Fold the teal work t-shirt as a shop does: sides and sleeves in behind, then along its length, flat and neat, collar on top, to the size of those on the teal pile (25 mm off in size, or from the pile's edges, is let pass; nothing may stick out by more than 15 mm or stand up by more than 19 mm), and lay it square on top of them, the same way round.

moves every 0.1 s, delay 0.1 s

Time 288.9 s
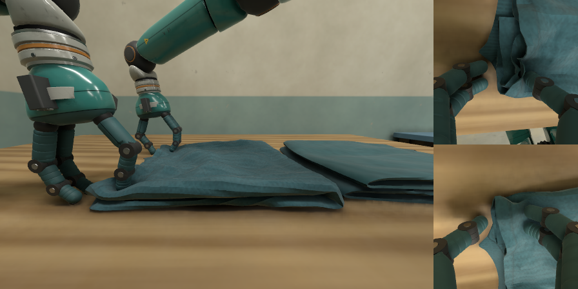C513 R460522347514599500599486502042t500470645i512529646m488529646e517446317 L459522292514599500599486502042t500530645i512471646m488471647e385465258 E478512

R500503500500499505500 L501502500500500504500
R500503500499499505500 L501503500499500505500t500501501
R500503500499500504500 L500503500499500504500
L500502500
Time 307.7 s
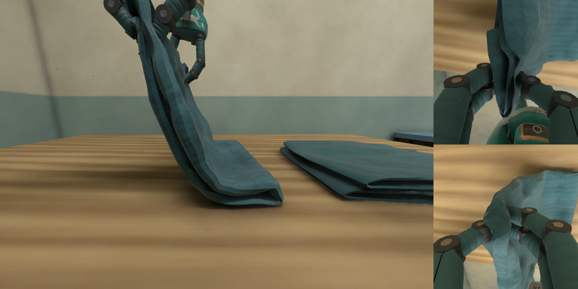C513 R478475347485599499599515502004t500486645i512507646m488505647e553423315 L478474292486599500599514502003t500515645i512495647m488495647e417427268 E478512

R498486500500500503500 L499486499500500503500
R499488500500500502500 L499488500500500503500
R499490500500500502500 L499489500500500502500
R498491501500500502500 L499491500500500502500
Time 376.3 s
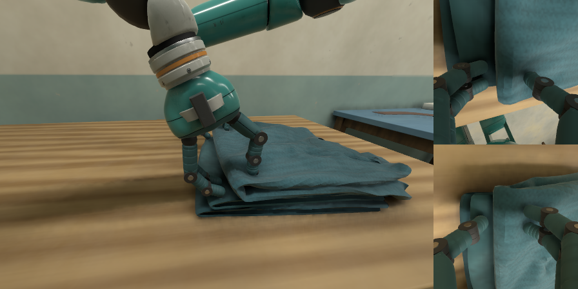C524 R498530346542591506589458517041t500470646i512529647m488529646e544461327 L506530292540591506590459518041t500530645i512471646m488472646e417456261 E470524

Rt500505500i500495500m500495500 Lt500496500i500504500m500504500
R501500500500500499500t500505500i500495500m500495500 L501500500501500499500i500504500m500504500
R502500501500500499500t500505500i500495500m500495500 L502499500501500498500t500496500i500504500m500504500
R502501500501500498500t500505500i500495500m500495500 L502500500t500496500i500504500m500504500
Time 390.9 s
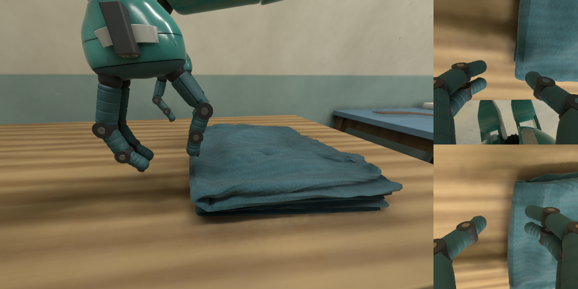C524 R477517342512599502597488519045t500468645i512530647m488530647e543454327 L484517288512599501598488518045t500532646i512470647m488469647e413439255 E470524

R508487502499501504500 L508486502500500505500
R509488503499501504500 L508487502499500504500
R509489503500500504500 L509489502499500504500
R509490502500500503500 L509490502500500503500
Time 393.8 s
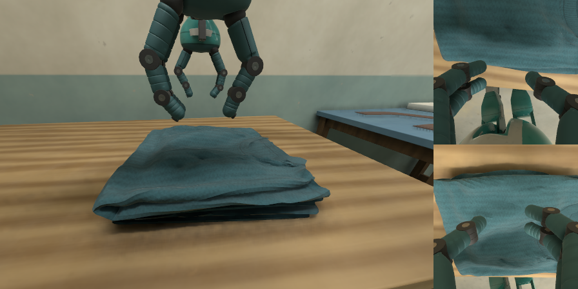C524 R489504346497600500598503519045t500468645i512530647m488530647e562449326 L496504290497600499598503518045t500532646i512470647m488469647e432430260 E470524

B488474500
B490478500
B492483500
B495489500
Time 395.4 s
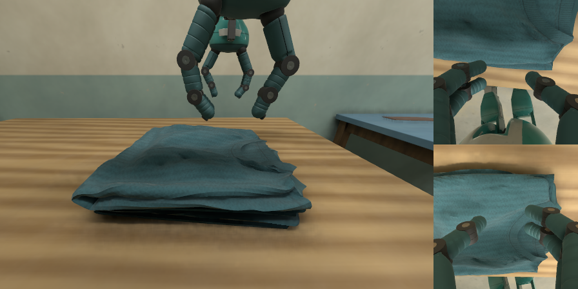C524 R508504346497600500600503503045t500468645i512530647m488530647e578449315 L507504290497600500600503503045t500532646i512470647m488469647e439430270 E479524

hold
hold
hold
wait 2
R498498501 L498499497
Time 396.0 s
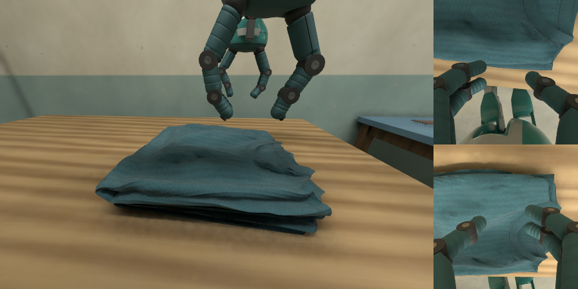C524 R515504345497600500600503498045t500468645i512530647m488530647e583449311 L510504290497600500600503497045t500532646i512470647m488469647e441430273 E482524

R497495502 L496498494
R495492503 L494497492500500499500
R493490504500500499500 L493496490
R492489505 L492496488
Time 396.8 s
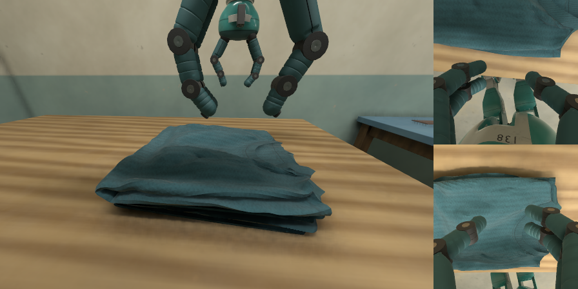C524 R510497348499600500600501498045t500468645i512530647m488530647e576447312 L505501282499600500600501498045t500532646i512470647m488469647e434427271 E482524

R494490504500500499500 L492496489499500499500
R495492503 L494497491
R496494503 L496498494
L498499496
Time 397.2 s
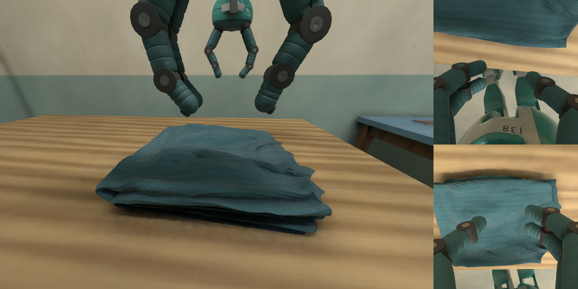C524 R507493350500600500600500498045t500468645i512530647m488530647e571445313 L502500277500600500600500498045t500532646i512470647m488469647e430425269 E482524

L499499499
R500500500
hold
E498498
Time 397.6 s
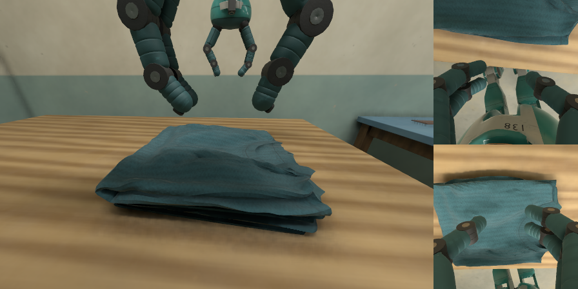C524 R506492350500600500600500498045t500468645i512530647m488530647e570445313 L501499276500600500600500498045t500532646i512470647m488469647e429425269 E482524

E483483
E461461
E444445
E448448
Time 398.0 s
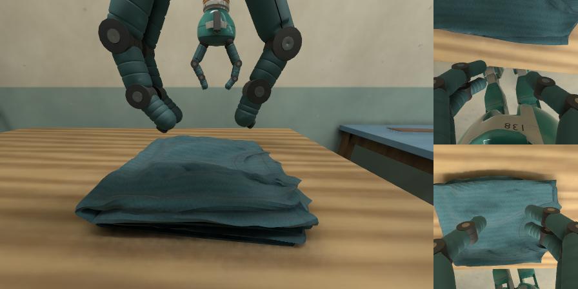C519 R494494350500600500600500507045t500468645i512530647m488530647e562447319 L496502275500600500600500507045t500532646i512470647m488469647e425427262 E477519

hold
hold
hold
hold
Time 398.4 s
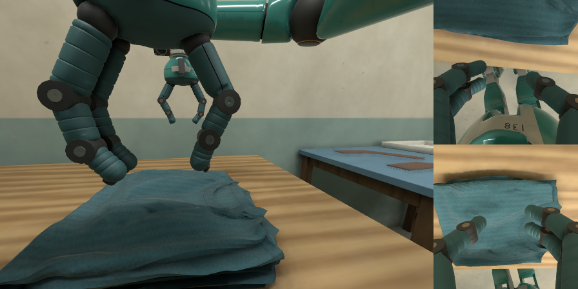C511 R476498348500600500598500522045t500468645i512530647m488530647e547451327 L488506274500600500598500522045t500532646i512470647m488469647e420431250 E468510

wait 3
B500499500
B498493500
B494484500
B492476500
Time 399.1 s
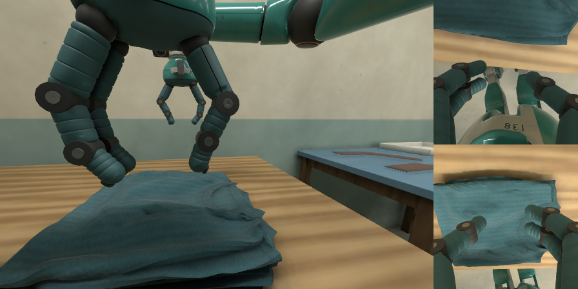C510 R475499348500600500598500522045t500468645i512530647m488530647e546451327 L488506274500600500598500522045t500532646i512470647m488469647e420431250 E468510

B491473500
B492475501
B493480501
B496488500
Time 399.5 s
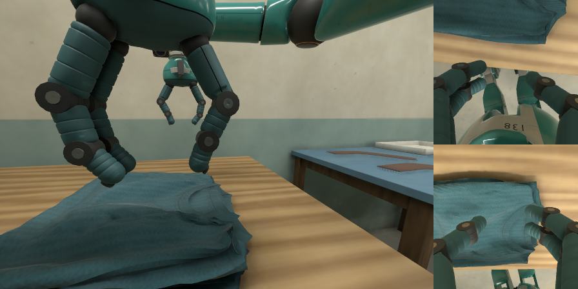C511 R475499348500600500598500522045t500468645i512530647m488530647e545451327 L488506274500600500598500522045t500532646i512470647m488469647e418431250 E468510

hold
hold
hold
hold
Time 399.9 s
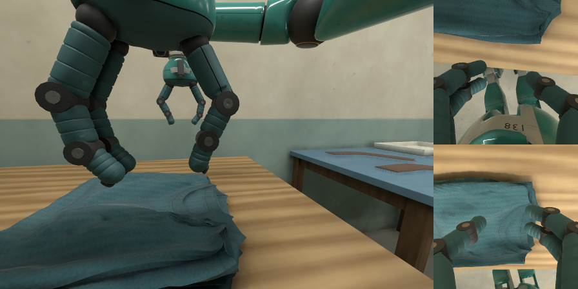C510 R475499348500600500598500522045t500468645i512530647m488530647e547451327 L488506274500600500598500522045t500532646i512470647m488469647e420431250 E468510

hold
hold
hold
hold
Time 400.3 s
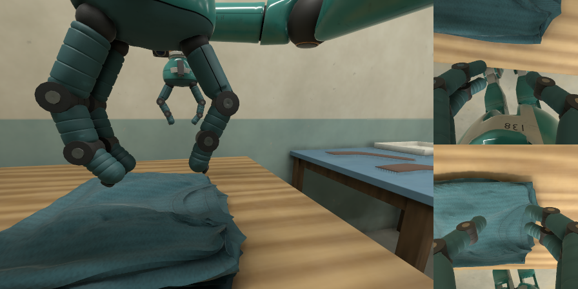C510 R475499348500600500598500522045t500468645i512530647m488530647e546451327 L488506274500600500598500522045t500532646i512470647m488469647e420431250 E468510

E504506
E518526
E534548
E541557
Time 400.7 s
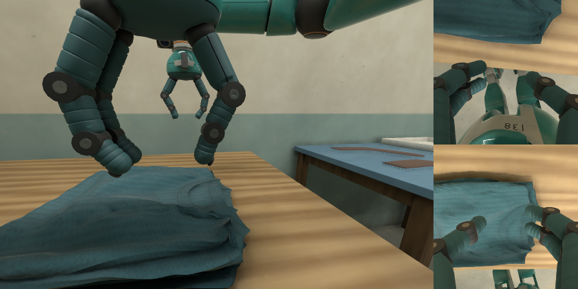C514 R480497348500600500598500518045t500468645i512530647m488530647e550450325 L490504275500600500598500518045t500532646i512470647m488469647e421430253 E470513

E532545
hold
hold
hold
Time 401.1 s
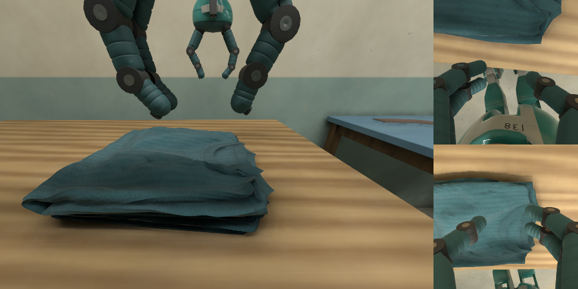C524 R497492350500600500600500505045t500468645i512530647m488530647e563445318 L497499276500600500600500505045t500532646i512470647m488469647e426425263 E478524

hold
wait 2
R503504499500500501500t500503500i500498500m500498500 L504502502500500501500t500497500i500502500m500503500
R506507499500500502500 L508504504500500503500t500497499
R510510499500500503500t500507499i500495499m500494499 L511506506500500504500t500493499i500506499m500506499
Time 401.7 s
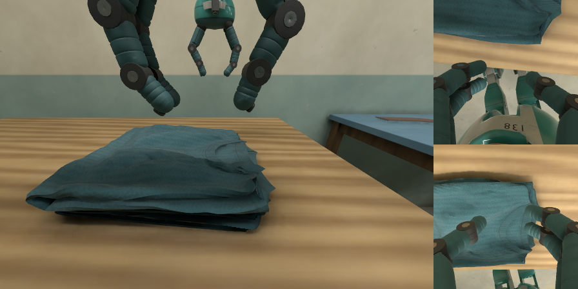C525 R498492350499600500600501505044t500469645i512530647m488530647e565445318 L498499276499600500600501505045t500532646i512470647m488469647e427425264 E478524

R511511499500500504500t500502500i500498500m500498500 L512507507500500504500t500498500i500502500m500502500
R511513498500500504500t500499500 L514508508500500505500t500500501
R512514498500500505500t500498500i500501500m500501500 L515509509501500506500i500499500m500499500
R514515498500500505500i500501500m500501500 L516509509501500506500t500501500i500499500
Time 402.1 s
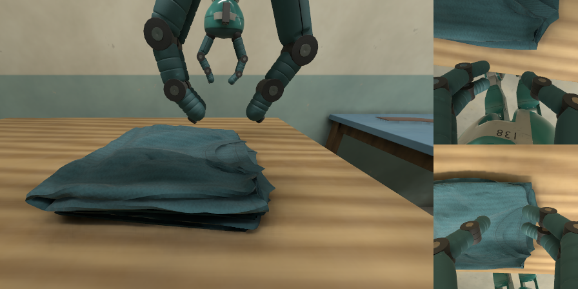C525 R502497350494600500600506505037t500472645i512527646m488527646e572447317 L503502279493600499600507505037t500528645i512473647m488473647e436426267 E478524

R514515498499500505500 L517509509500500505500
R513515497499500505500 L516509509500500505500
R513515497500500505500 L515509508501500505500
R512514498500500504500 L514508508501500505500
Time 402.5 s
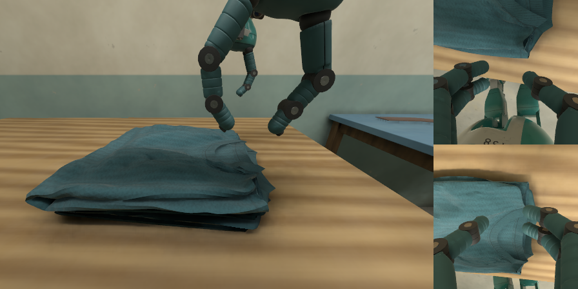C525 R507503349487599500599513505039t500471645i512528646m488527646e582451315 L509506283485599499599515505039t500529645i512473647m488473646e449429269 E478524

R511512499500500504500 L514507507500500505500
R509510499500500503500 L511506506500500504500
R507508498500500503500 L509505505501500503500
R504505499 L504503503
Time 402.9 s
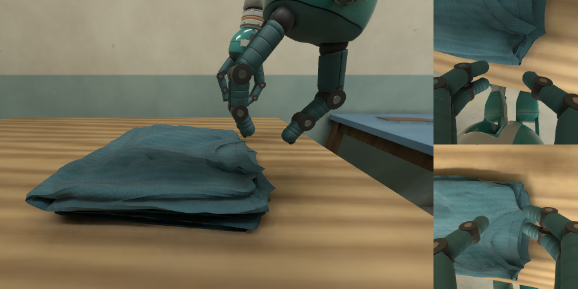C525 R512509348481598500598519505039t500471645i512528646m488527646e589453313 L516510286477597499597523505039t500529645i512473647m488473646e459432270 E478524

hold
L500500500
hold
L500501500
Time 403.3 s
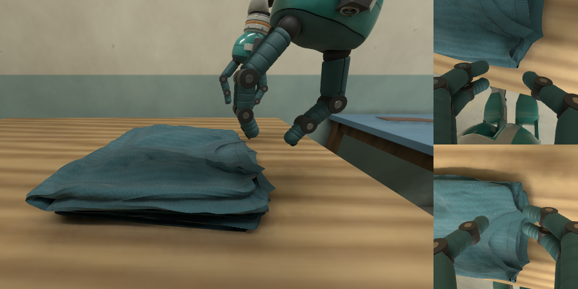C525 R513510348479598500598521505039t500471645i512528646m488527646e591454312 L517510287476597500597524505039t500529645i512473647m488473646e462433270 E478524

R499505500 L499505500500500501500
R498510500500499501500 L498509500500501502500
R497514500499499502500 L497512500500501503500
R496516500500500503500 L496515500500500504500
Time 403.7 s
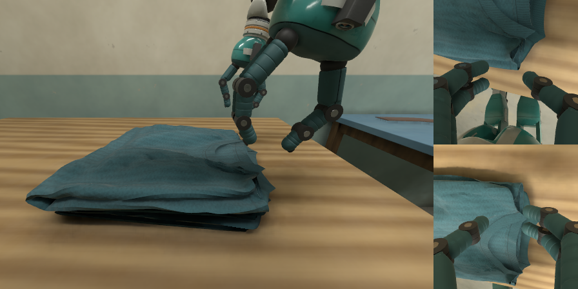C525 R513513348479598500598521505039t500471645i512528646m488527646e591455312 L516513287474597500597526505039t500529645i512473647m488473646e462434270 E478524

R495517500500500503500 L496516500500500504500
R495517500500500503500 L496516500500500504500
R496515500 L496514500500500504500
R497512499500500502500 L497511500500500503500e506502499
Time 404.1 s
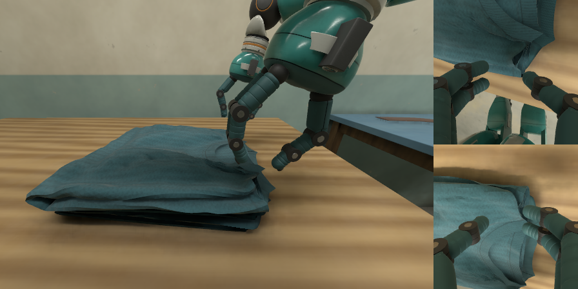C525 R511521348474597499596526505039t500471645i512528646m488527646e591458312 L514520287468595500595532505039t500529645i512472647m488473646e465438270 E478524

L498506500
R500501500
hold
hold
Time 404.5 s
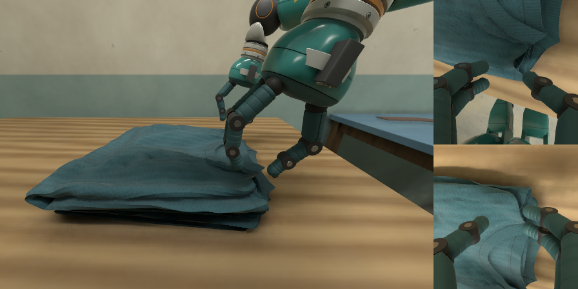C525 R510522348473596499596527505039t500471645i512528646m488527646e591460312 L513522287466594500594534505039t500529645i512473647m488473646e467438270 E478524

R500502501t500497500i500503500m500503500 L500501500t500502500i500498500m500498500
R501504501500500501500 L501502500
R502506501e503499498 L501504500500500499500t500501500
R502507501500500501500 L501506500500500498500
R501508501 L501507499
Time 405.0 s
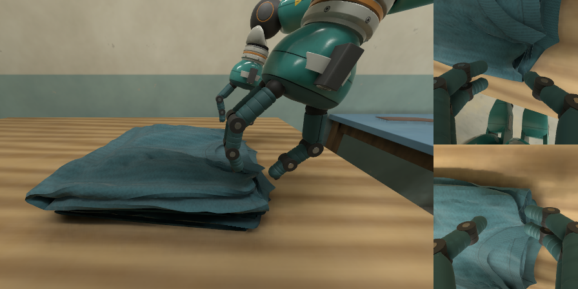C525 R510524348472596499596528505044t500469645i512530646m488530646e592460312 L514523287467594500594533505042t500530645i512471647m488471646e467439270 E478524

R502510501500500501500 L501508499499500498500
R502509502500501502500 L501507499
R502510501500501502500 L500508500500500498500
R501510500 L500509500
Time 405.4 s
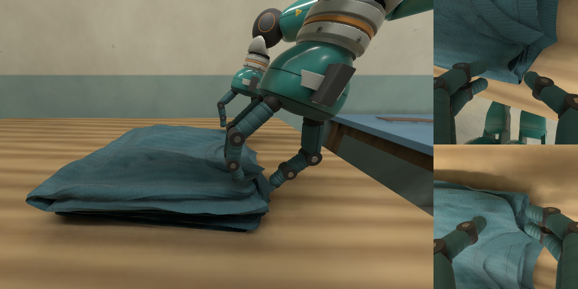C525 R511528349470595499595530505045t500468645i512531646m488530646e592462312 L514526287469595499595531505042t500530645i512471647m488471646e466441271 E478524

R500509501500500501500 L500508500500499498500
R500509501500500501500 L501507499
R501508500500500501500 L500507500500500499500
R500506500500500501500 L500506500
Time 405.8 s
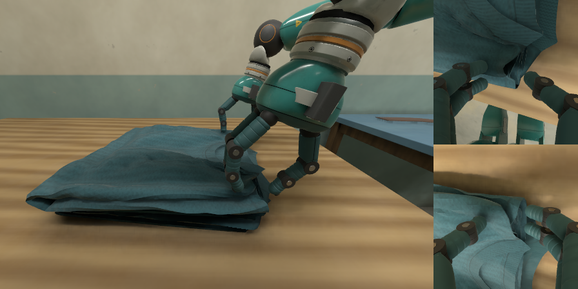C525 R511532349469595499595531505045t500468645i512531646m488530646e593464311 L514530286471596499596529505042t500530645i512471647m488471646e465443272 E478524

R500504500 L500504500
hold
R500501500
hold
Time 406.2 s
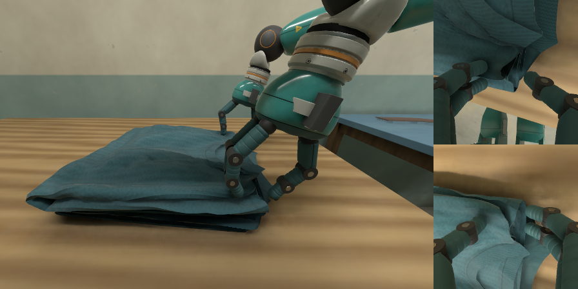C525 R511534349468595499594532505045t500468645i512531646m488530646e593465311 L515532286472596499596528505042t500530645i512471647m488471646e465444272 E478524

hold
R499501500500500501500t500504500i500496500m500496500 L499501500t500496500i500504500m500504500
R498501500m500495500 L498501500500500501500t500495500i500505500m500505500
R498501500500500502500t500504500i500495500 L497501500501500502500t500495500i500505500
R497500500t500504500i500495500m500495500 L497501500501500502500t500495500i500505500m500505500
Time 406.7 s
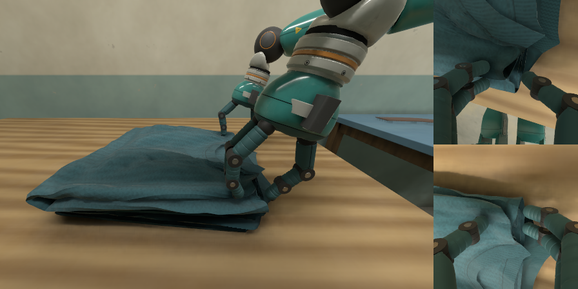C525 R511535349467594499594533505040t500471645i512528646m488528646e593465311 L514532286471596499596529505037t500527645i512473647m488473646e465444272 E478524

R497500500500500501500t500504500m500496500 L498502500500500502500t500495500i500505500m500505500
R497500500500500502500t500504500i500496500m500496500 L498502500500500502500t500495500i500505500
R498501500t500504500i500496500m500496500 L497501500500500502500t500495500i500505500m500505500
R498501500500500501500t500504500i500496500m500496500 L498501500500500502500t500495500i500505500m500505500
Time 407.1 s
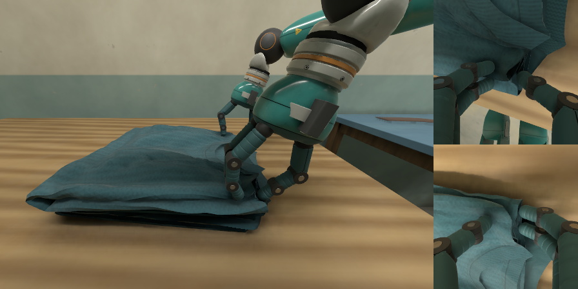C525 R510535349464593499593536504030t500476645i512523646m488523646e593466311 L513533286468595500595532505024t500521645i512480647m488479646e466444272 E478524

R497501500500500502500t500504500i500496500m500496500 L498501500500500502500t500495500i500505500
R497501500t500504500i500495500m500495500 L497501500500500502500t500495500i500505500m500505500
R497501500500500501500t500504500 L497501500500500502500t500495500i500505500m500505500
R497501500500500501500t500504500i500496500m500495500 L498501500500500503500t500495500i500505500m500505500
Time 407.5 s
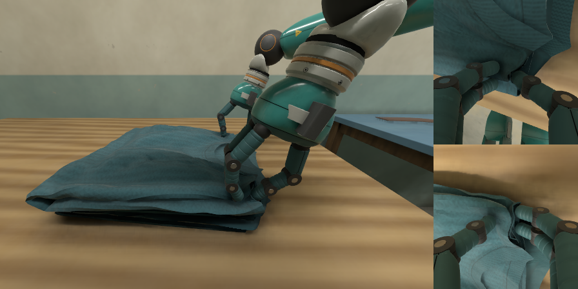C525 R508535349462593499592538504021t500480645i512518646m488518646e593466311 L512533286465594500594535505013t500515645i512485647m488484646e467444272 E478524

R497501500500500502500t500504500i500495500m500495500 L498501501500500503500t500495500i500505500m500505500
R497501500t500504500m500495500 L497501501500500502500t500495500i500505500m500505500
R497501500500500501500t500504500i500495500m500495500 L497501500500500502500t500495500i500505500m500505500
R497501500500500502500t500505500i500495500m500495500 L497500500500500503500t500495500i500506500m500505500
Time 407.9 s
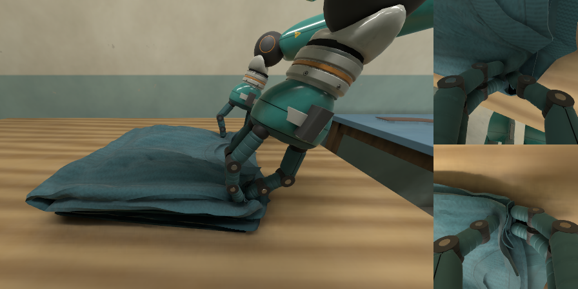C525 R507535349460592499592540504012t500484645i512514647m488513647e593467311 L510534287462592500592538505002t500510646i512490647m488490647e468445271 E478524

Rt500505500i500495500m500495500 Lt500494500i500506500m500505500
Rt500505500i500495500m500494500 Lt500494499i500507499m500506499
Rt500506500i500494500m500494500 Lt500498499i500508499m500507500
Rt500504499i500494499m500493499 Li500505498m500507499
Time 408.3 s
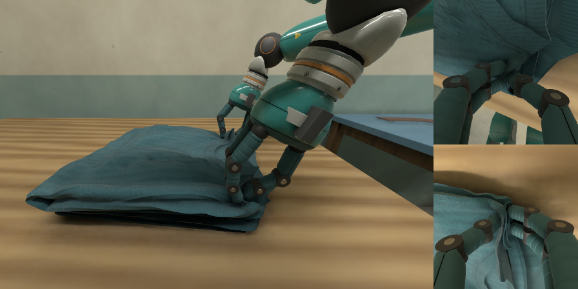C525 R507536349459591499591541504006t500487646i512510647m488510648e593467311 L510534287460591500591540505000t500508647i512492649m488493648e469445271 E478524

Rt500502499i500492499m500492499 Lt500492497i500507497m500504498
Rm500491498 Lt500486494i500510495m500507496
Ri500492498 Lt500481492i500513494m500510494
Rt500508497i500495497m500494497 Lt500482491i500514493m500512494
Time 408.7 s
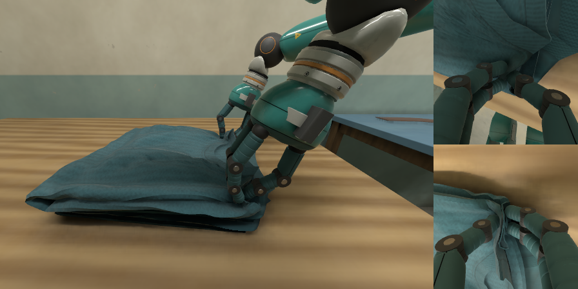C525 R507536349459591499591541504005t500485647i512506648m488506648e593467311 L510534287460592500591540505000t500508647i512494648m488494647e469445271 E478524

Rt500514495i500492496m500491496
Rt500519492i500489494m500487493
Ri500488494
R500500500
R500498499500499500500 L500499500500500501500
R500496499 L500497499500500502500
R500494500500500501500 L501495499500500502500
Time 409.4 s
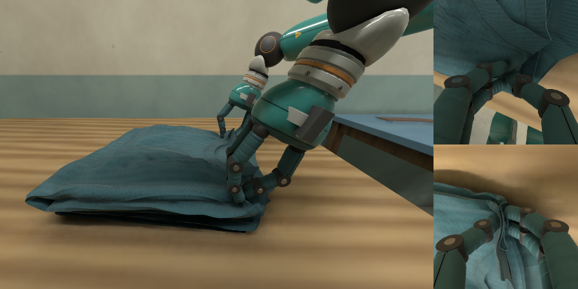C525 R507535349459591499591541505003t500487647i512507647m488506648e593467311 L510533287459591500591541505000t500508647i512494648m488495647e470445271 E478524

R501493500500500502500 L501493500500500502500
R501494500 L500494501
R501495501500500501500 L500495501500500501500
hold
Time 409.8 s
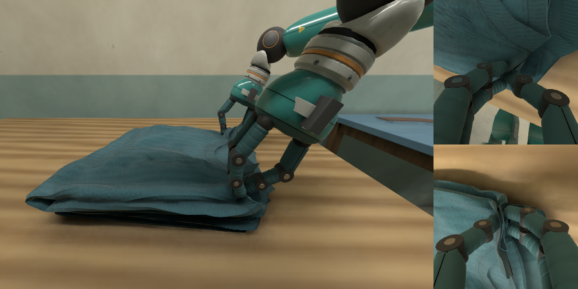C525 R507532349457590499590543505003t500487647i512506647m488506648e594466311 L510531287457590500590543505000t500508647i512494648m488495647e471444270 E478524

R500499500 Lt500483492
hold
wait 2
R501500500500500501500 L501499500
R503499500 L502499500
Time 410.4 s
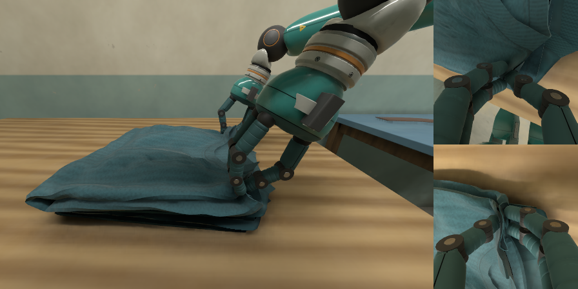C525 R507532349457590499590543505003t500487647i512506647m488506648e595466310 L510530287456590500590544505000t500508647i512494648m488495647e471444270 E478524

R504499499 L503499500499500501500
R504499498
R505499498 L503500500500500500500
R506498499500501500500 L503499499
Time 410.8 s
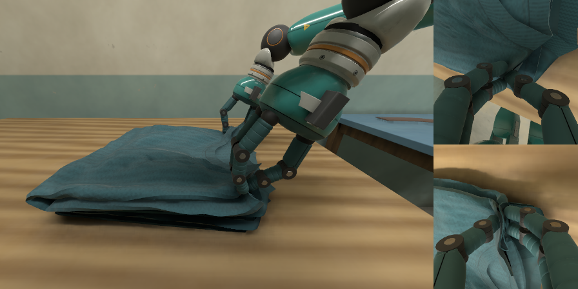C525 R508531349456590499590544505003t500487647i512506647m488506648e596466310 L511530287456590499589545505000t500508647i512494648m488495647e472444270 E478524

R507498499 L504499500
R507499498 L504499500
R506499498 L504499500
R506498498 L503499500
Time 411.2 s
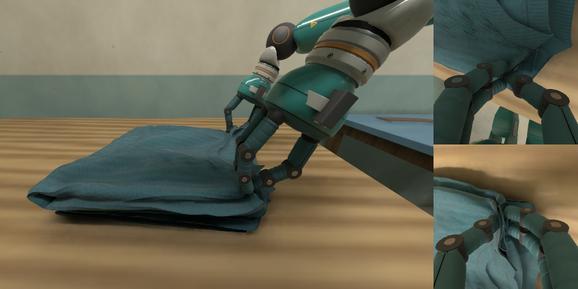C525 R511531348456590499590544505003t500487647i512506647m488506648e599465308 L513529286456590499590544505000t500508647i512494648m488495647e474444270 E478524

R506498498 L503499500
R506499499 L503499500
R506499499 L503499500
R505498499 L503499500
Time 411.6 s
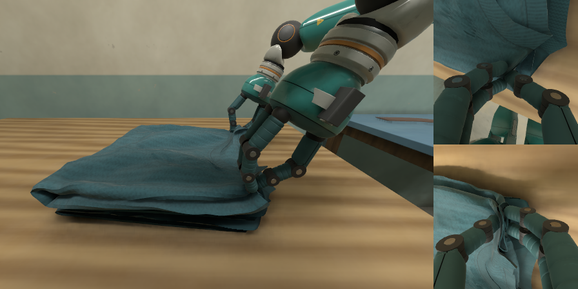C525 R514530347456590500590544505003t500487647i512506647m488506648e601464307 L514529287456590499590544505000t500508647i512494648m488495647e475445269 E478524

R504498499 L503499500
R503499499 L502500500
hold
R501500500
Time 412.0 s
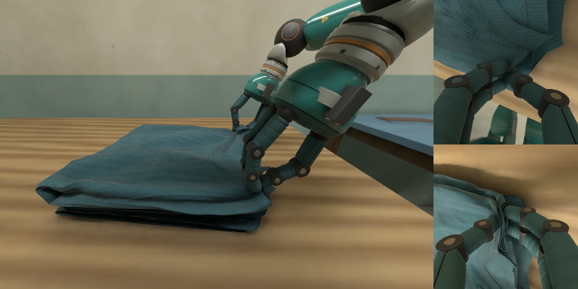C525 R515529347456590499590544505002t500487647i512506647m488506648e602463306 L515529286456590499590544505000t500508647i512494648m488495647e476445269 E478524

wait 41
R501502500500499501500 L501502500
R501505499 L501504500
R502507499500500501500 L501506500500500499500
R501508499500500502500 L501506500
